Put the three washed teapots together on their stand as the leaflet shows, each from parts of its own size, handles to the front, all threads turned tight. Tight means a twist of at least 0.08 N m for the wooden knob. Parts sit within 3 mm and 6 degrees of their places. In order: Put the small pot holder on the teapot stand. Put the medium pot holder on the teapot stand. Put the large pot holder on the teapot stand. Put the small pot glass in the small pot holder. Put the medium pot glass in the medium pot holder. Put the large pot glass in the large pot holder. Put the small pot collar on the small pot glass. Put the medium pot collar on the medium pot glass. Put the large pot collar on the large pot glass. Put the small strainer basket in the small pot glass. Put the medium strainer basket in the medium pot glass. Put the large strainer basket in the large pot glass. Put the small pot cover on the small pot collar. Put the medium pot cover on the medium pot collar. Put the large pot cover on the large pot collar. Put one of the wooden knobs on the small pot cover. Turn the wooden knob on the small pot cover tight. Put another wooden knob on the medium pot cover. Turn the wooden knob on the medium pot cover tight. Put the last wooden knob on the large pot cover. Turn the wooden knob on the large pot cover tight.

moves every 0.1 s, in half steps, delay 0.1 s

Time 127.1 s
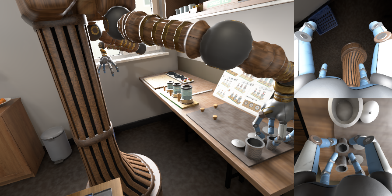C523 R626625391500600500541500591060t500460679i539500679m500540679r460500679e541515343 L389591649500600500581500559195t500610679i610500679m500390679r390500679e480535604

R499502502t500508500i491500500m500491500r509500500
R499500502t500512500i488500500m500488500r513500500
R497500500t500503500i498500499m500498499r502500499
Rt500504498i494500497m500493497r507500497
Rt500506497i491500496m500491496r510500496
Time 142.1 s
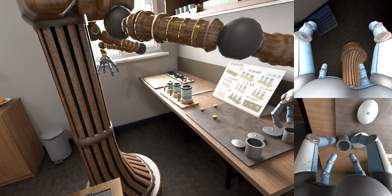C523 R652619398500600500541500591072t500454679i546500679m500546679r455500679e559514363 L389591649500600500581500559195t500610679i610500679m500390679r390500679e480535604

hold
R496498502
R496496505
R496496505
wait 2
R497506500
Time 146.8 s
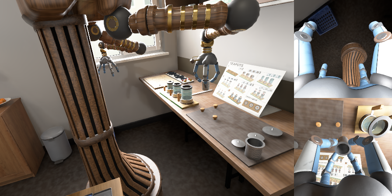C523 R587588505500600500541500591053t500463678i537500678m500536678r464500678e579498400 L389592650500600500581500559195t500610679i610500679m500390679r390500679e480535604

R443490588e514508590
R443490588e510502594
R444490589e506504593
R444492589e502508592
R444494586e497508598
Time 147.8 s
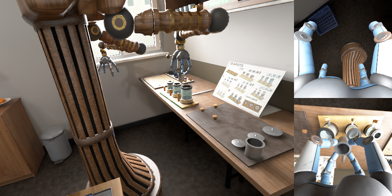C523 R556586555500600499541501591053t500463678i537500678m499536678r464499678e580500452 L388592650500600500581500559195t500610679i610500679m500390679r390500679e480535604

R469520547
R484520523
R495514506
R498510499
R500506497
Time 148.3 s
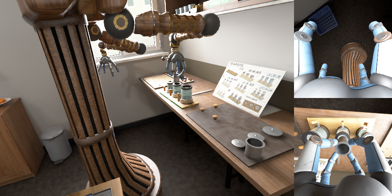C523 R550591565500600500541500591053t500463678i537500678m499536678r464499678e576504465 L389592650500600500581500559195t500610679i610500679m500390679r390500679e480535604

R500504497
hold
hold
hold
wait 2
R499498494
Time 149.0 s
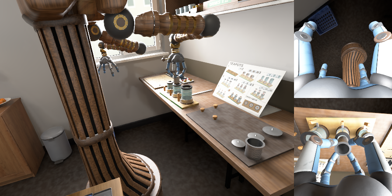C523 R550592565500600500541500591053t500463678i537500678m499536678r464499678e576505465 L388592650500600500581500559195t500610679i610500679m500390679r390500679e480535604

R501498493t500506498i493499498m501494498r507501498
hold
hold
hold
R498500499
R498504499
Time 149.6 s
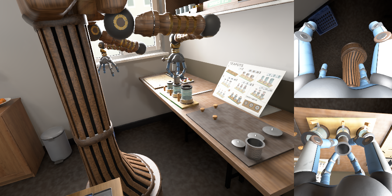C523 R551592564500600500541500591053t500463678i537500678m500536678r464500678e576505464 L388592650500600500581500559195t500610679i610500679m500390679r390500679e480535604

R500508497
R500510497
R500508497
R500508497
R500510497r507499497
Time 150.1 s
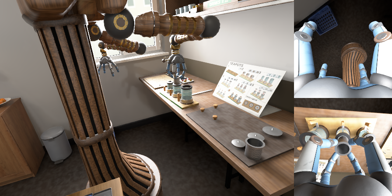C523 R550595565500600500541500591053t500463678i537500678m500536678r464500678e575507464 L388592650500600500581500559195t500610679i610500679m500390679r390500679e480535604

R500510497
R500508497
R500508497
R500508497
R500508497
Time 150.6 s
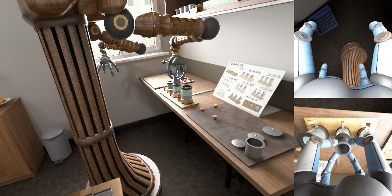C523 R551598565500600500541500591053t500463678i537500678m500536678r464500678e575509465 L388592650500600500581500559195t500610679i610500679m500390679r390500679e480535604

R500508497
R500508497
R498508496e498502506
R498508496i493500498m500494498r507499498e498502506
R498508499e496506507
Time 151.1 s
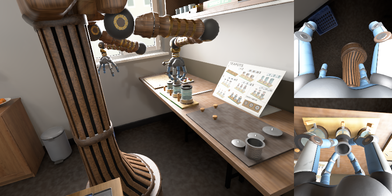C523 R551601565500600500541500591053t500463678i537500678m500536678r464500678e575510465 L388592650500600500581500559195t500610679i610500679m500390679r390500679e480535604

R498510499
R500510497
R500508497
R498508496
R498508496
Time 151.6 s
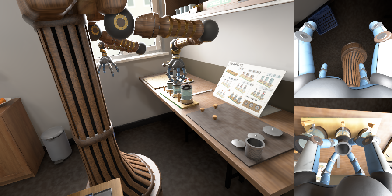C523 R551604565500600500541500591053t500463678i537500678m500536678r464499678e574511465 L388592650500600500581500559195t500610679i610500679m500390679r390500679e480535604

R500508497
R500508497
R500510497
R500508497
R500504497
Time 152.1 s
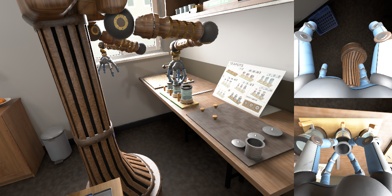C523 R551607565500600500541500591053t500463678i537500678m500536678r464499678e574513465 L388592650500600500581500559195t500610679i610500679m500390679r390500679e480535604

hold
R500500497
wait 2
Rt500503499i495500499m500496499r504500499
R500498497t500501500i499500500m500499500r501500500
Rt500499500i501500500m500501500r499500500
Rt500499500i502500500m500502500r499500500
Rt500498500i502500500m500502500r498500500
Rt500497500i503500500m500503500r497500500
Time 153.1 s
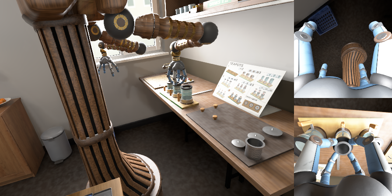C523 R551607565500600500541500591057t500462678i538500679m500538679r463499679e574514465 L388592650500600500581500559195t500610679i610500679m500390679r390500679e480535604

Rt500494500i507500500m500507500r491500500
Ri508500500r493500500
Rt500496500i505500500
Rt500499500i501500500
R500480490t500494500i505500500m500506500r494500500
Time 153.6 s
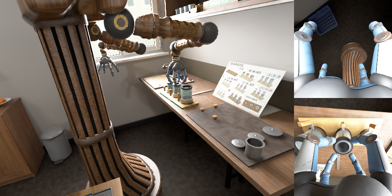C523 R551607565500600500541500591070t500455678i546500679m500545679r455499679e574514465 L388592650500600500581500559195t500610679i610500679m500390679r390500679e480535604

R504456477t500493500i506500500m500507500r493501500e511472483
R512454448
R520470416499500502500
R527484398e524488408
R527492395e519490404
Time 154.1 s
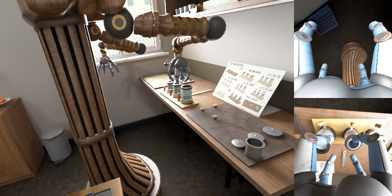C523 R554599551500600500541500591084t500448678i552500679m500552679r448500679e578509454 L388592650500600500581500559195t500610679i610500679m500390679r390500679e480535604

R526498397e513496402
R526500397e508498403
R527502395e503494402
R527504395e498492405
R527504395e494490401
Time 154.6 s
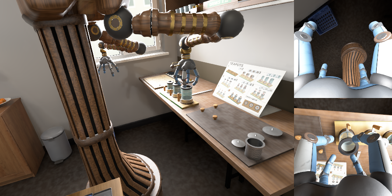C523 R562599522500600500541499591084t500448678i552500679m500552679r448500679e582506425 L388592650500600500581500559195t500610679i610500679m500390679r390500679e480535604

R527504395e488492402
R526504397e482494402
R526504397e478488404
R527504398e474484406
R527504398e469488409
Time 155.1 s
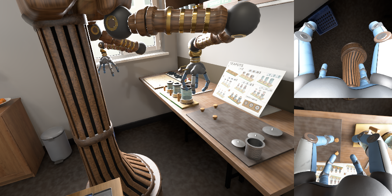C523 R570600494500600500541500591084t500448678i552500679m500552679r448500679e577503396 L389592650500600500581500559195t500610679i610500679m500390679r390500679e480535604

R527504398e465484411
R526504397e461482416
R526504397e457482417
R526504400500502500500e453486422
R526504400e450482425
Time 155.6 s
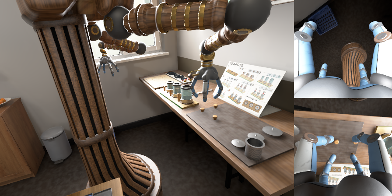C523 R578602465500600500541500591084t500448678i552500679m500552679r448500679e566498369 L389592649500600500581500559195t500610679i610500679m500390679r390500679e480535604

R526504397
R526504397
R526504400
R526502400e448482447
R524502398e450480454
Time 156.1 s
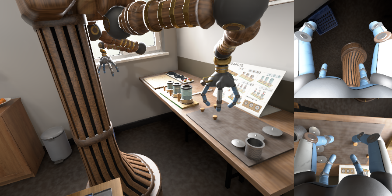C523 R585603437500600501541500591084t500448678i552500679m500552679r448500679e550494348 L389591649500600500581500559195t500610679i610500679m500390679r390500679e480535604

R524504398e450486456
R526504397e452488463
R526506400e456492466
R526506400e456494471
R524510398e464498475
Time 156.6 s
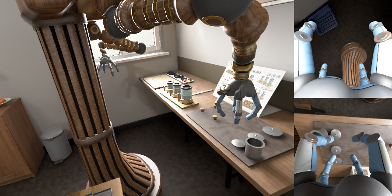C523 R593604408500600501541500591084t500448678i552500679m500552679r448500679e535490335 L389591649500600500581500559195t500610679i610500679m500390679r390500679e480534604

R523516403e465508479
R523522410e477510487
R517536423
R512534451
R502532481
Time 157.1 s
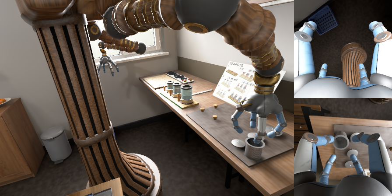C523 R600612383499600501541500591084t500448678i552500679m500552679r448500679e525492329 L389591649500600500581500559195t500610679i610500679m500390679r390500679e480534604

R498522499
R499512502
R497504503
R496500502
hold
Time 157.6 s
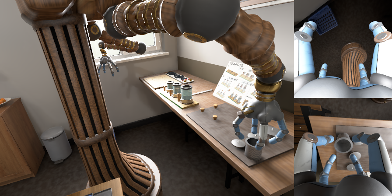C523 R600617382500600500541500591084t500448678i552500679m500552679r448500679e525496330 L389591649500600500581500559195t500610679i610500679m500390679r390500679e480534604

hold
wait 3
R496498505
hold
hold
hold
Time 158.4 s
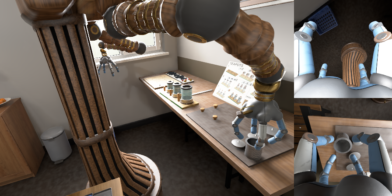C523 R600617383500600500541500591084t500448678i552500679m500552679r448500679e525496330 L389591649500600500581500559195t500610679i610500679m500390679r390500679e480534604

R497506500
R497512500
R499514502
R499510502
R497508500
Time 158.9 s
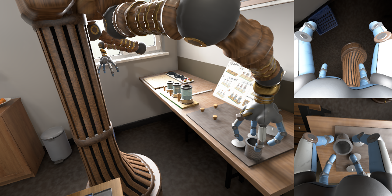C523 R600620383500600500541500591084t500448678i552500679m500552679r448500679e526498330 L389591649500600500581500559195t500610679i610500679m500390679r390500679e480534604

R497504500t500502500i498500500m500497500r503500500
R497502500t500508500i492500500m500491500r509500500
R497502500t500511500i488500500m500488500r512500500
Rt500511500i488500500m500489500r511500500
Rt500502500i496500499m500496499r504500499
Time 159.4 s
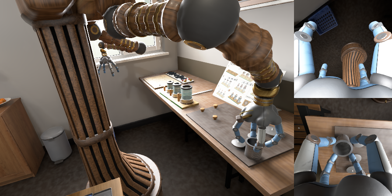C523 R600622383500600500541500591067t500457679i543500679m500543679r457500679e526500330 L389591649500600500581500559195t500610679i610500679m500390679r390500679e480534604

Rt500503498i494500497m500492497r507500497
Rt500504497i493500496m500491496r508500496
Rm500492497
Ri494500498m500493497
R497492503t500504499r507500498
R495468509e506476502
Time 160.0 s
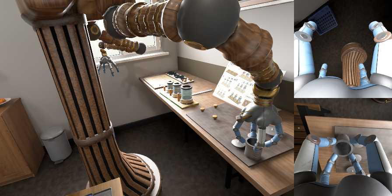C523 R600622383500600500541500591065t500457678i543500678m500542678r458500678e526500330 L389591649500600500581500559195t500610679i610500679m500390679r390500679e480534604

R493444521
R486436548
R476444576
R476452592e537476521
R475464596e547480531
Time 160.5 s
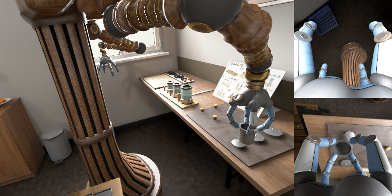C523 R597608396500600500542500591065t500457678i543500678m500541678r458500678e527492331 L389591649500600500581500559195t500610679i610500679m500390679r390500679e480534603

R474470598
R472474599
R472476599500500500500
R473482602e560502547
R474482600e562504554
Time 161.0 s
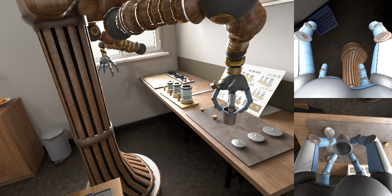C523 R590601423501600499542500591065t500457678i543500678m500541678r458500678e540489339 L389591649500600500581500559195t500610679i610500679m500390679r390500679e480535604

R474482600e562508559
R473484602e560512560
R471482601e560510568
R472482599e559512570
R472480599e557510576
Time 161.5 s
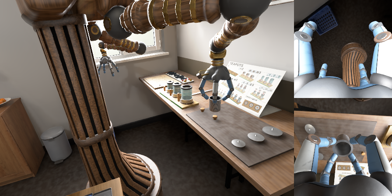C523 R583596452500600499542501591065t500457678i543500678m500541678r458500678e556491355 L389592649500600500581500559195t500610679i610500679m500390679r390500679e480535604

R472482599e554510579
R472482599e552510585
R474482600e550510593
R474482600e546508598
R472482599e540508596
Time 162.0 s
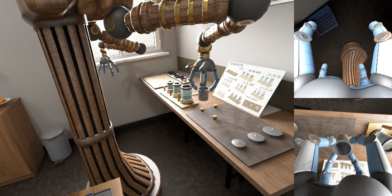C523 R576592480500600499542501591065t500457678i543500678m500541678r458500678e571492378 L389592650500600500581500559195t500610679i610500679m500390679r390500679e480535604

R472482599t500505498i494499498m500494498e535510596
R474482598e531506598
R475482599e525504604
R472484599e520508605
R474482598e514504605
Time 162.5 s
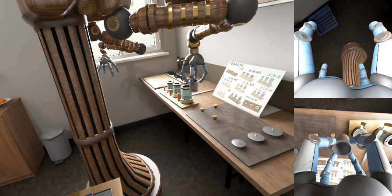C523 R569587509500600499542501591065t500457678i543499678m500542678r458500678e580494405 L389591650500600500581500559195t500610679i610500679m500390679r390500679e480535604

R474488590e509506596
R478488583e504508586
R483490561e500506565
R489496535
R494504513
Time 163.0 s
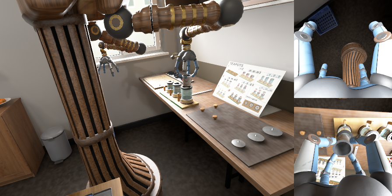C523 R563584531500600499542501591065t500457678i543499678m500542678r458500678e583494430 L389592650500600500581500559195t500610679i610500679m500390679r390500679e480535604

R499506502
R500504497
R500502497
hold
hold
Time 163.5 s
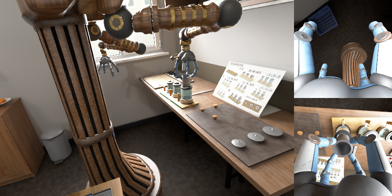C523 R563586532500600499542500591065t500457678i543499678m500542678r458500678e583495432 L389592650500600500581500559195t500610679i610500679m500390679r390500679e480535604

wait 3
R499500494
hold
R499498494
hold
hold
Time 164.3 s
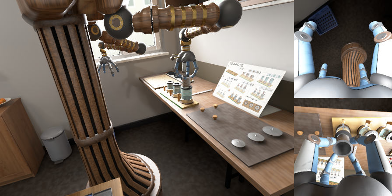C523 R563586532500600500541500591065t500457678i543499678m500542678r458500678e583496431 L388592650500600500581500559195t500610679i610500679m500390679r390500679e480535604

hold
R498502499
R498508499i494501499
R498510499
R498508499
R500508497
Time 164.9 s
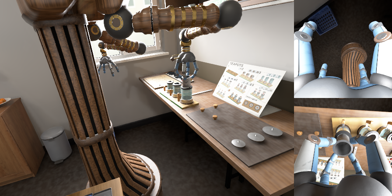C523 R563588532500600499542500591065t500457678i543500678m500542678r458500678e583497432 L388592650500600500581500559195t500610679i610500679m500390679r390500679e480535604

R500508497
R500508497
R498510499
R498510499
R500508497
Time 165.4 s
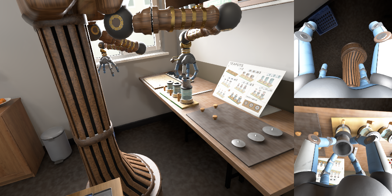C523 R563591532500600500541500591065t500457678i543500679m500542678r458500678e582499432 L388592650500600500581500559195t500610679i610500679m500390679r390500679e480535604

R500508497
R498510496
R498510496i494499498m500494499
R500508497e500500503
R500508497
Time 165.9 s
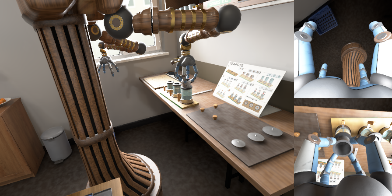C523 R563594532500600500541500591065t500457678i543500679m500542678r458500678e582501432 L388592650500600500581500559195t500610679i610500679m500390679r390500679e480535604

R500508497
R498508499
R498508499
R500510497
R498510496
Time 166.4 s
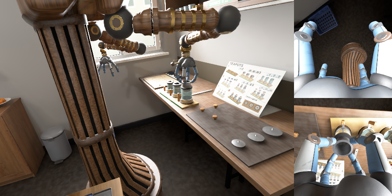C523 R563596532500600500541500591065t500457678i543499679m500542679r458500678e582501433 L388592650500600500581500559195t500610679i610500679m500390679r390500679e480535604

R498508496
R500508497
R500508497
R498508499
R500508497
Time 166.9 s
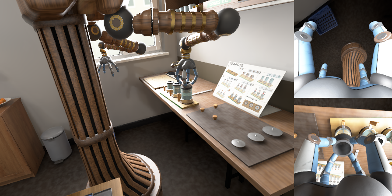C523 R563600532500600500541500591065t500457678i543499679m500542679r458500678e582503433 L388592650500600500581500559195t500610679i610500679m500390679r390500679e480535604

R500510497
R500510497
R498508496
R498508496i493500498m499494498
R498508499
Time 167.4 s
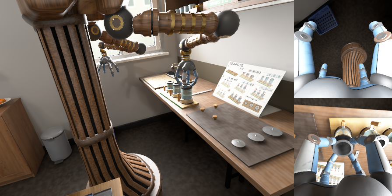C523 R563603532500600500541500591065t500457678i543499679m500542679r458500678e582505433 L388592650500600500581500559195t500610679i610500679m500390679r390500679e480535604

R498504499
hold
hold
Rt500503500i496500499m500496499r504500499
R500500497t500501500i499500500m500499500r501500500
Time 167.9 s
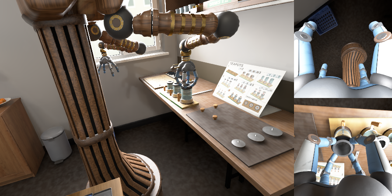C523 R563604532500600500541500591065t500457678i542500678m499542679r458500678e582506433 L388592650500600500581500559195t500610679i610500679m500390679r390500679e480535604

Rt500499500i501500500m500501500r499500500
Rt500499499i502500500m500502500r499500500
R500500497t500498500i502500500m500503500r498500500
Rt500498500i503500500m500503500r497500500
Rt500494500i508500500m500509500r492500500
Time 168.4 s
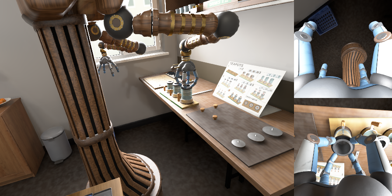C523 R563604532500600500541500591069t500454678i544500678m499544678r456500679e582506433 L388592650500600500581500559195t500610679i610500679m500390679r390500679e480535604

Rt500495500i508500500m501510500r491500500
R500498497i505500500r495500500
R498494496t500501500i498500500m501498500r503500500
R501476486t500503500i496500500e502486491
R505458473i496500500r505500500e505472473
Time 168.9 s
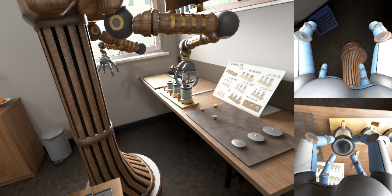C523 R563603532500600500541500591081t500450678i550500678m500551679r450500679e582506433 L388592650500600500581500559195t500610679i610500679m500390679r390500679e480535604

R512466442502500501500t500503500i497500500m500496500e503474443
R520484413i496500499m500496499r504500499e499482416
R524498398t500500501i499500500m500499500r501500500
R524506398t500500501i498500500m500499500r502500500
R523512400t500504499i494500499m500494499r506500499e484496406
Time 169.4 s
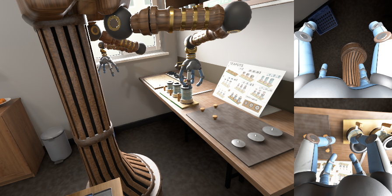C523 R568597512500600501541499591073t500453679i546500678m500546678r455500678e582500414 L388592650500600500581500559195t500610679i610500679m500390679r390500679e480535604

R523516400t500501500i500501500m499500500r500501500e480492411
R523516400i502500501m500501501e476492413
R520516400i503500501
R523516400r498500501
R523518400e464494418
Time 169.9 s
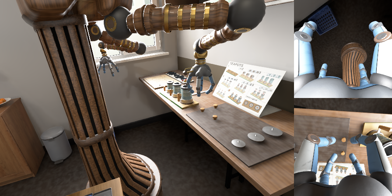C523 R574602484500600501541500591072t500454679i545500679m500546679r455500678e575498387 L389592650500600500581500559195t500610679i610500679m500390679r390500679e480535604

R522518401e461490421
R522516401e459492427
R522516401e456492430
R520516400e454492433
R521516403e453494438
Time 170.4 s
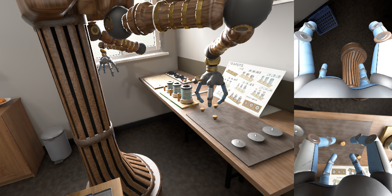C523 R581607456500600501541500591072t500454679i545500679m500546679r454500679e563496364 L389592650500600500581500559195t500610679i610500679m500390679r390500679e480535604

R522516401e453490443
R522518401e454492449
R522520401e454492452
R522518404e456496459
R521520403e458498463
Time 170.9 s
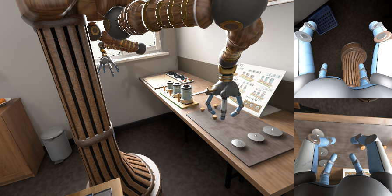C523 R588613428500600501541500591072t500454679i545500679m500546679r454500679e548494347 L389592649500600500581500559195t500610679i610500679m500390679r390500679e480535604

R521526403e460504467
R521530406e463510469
R517538420e473516480 Le503498500
R513544438e482524488
R508538462e494524498
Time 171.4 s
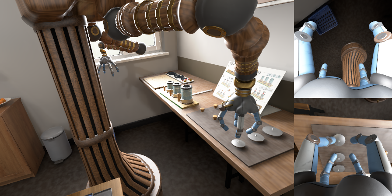C523 R594622404499600501541500591072t500454679i545500679m500546679r454500679e536495337 L389591649500600500581500559195t500610679i610500679m500390679r390500679e480535604

R500532487e503520503
R497518500e506512505
R497508503
R499502502
hold
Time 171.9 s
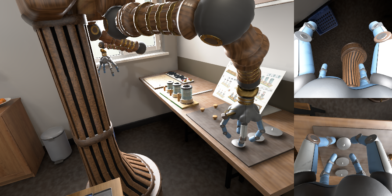C523 R595629401499600500542500591072t500454679i545500679m500546679r454500679e536500337 L389591649500600500581500559195t500610679i610500679m500390679r390500679e480534604

hold
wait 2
R496496502
R496496505
hold
hold
